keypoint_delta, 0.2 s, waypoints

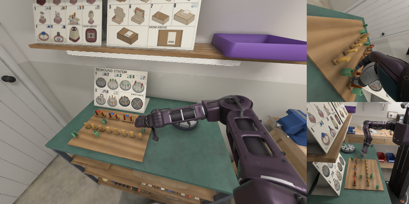R -62 491 370, 7 89 46, -99 0 14, 13, tips 13 21 105, 13 57 105, 5 36 62, -8 34 56, -18 33 50. Base. Head -7 39. Camera 1414, 0 64 77, 100 0 0

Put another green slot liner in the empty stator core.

R500516500495499500504499499t500500500i500499500m500500500r500500500l500500500 B500500500 E501501
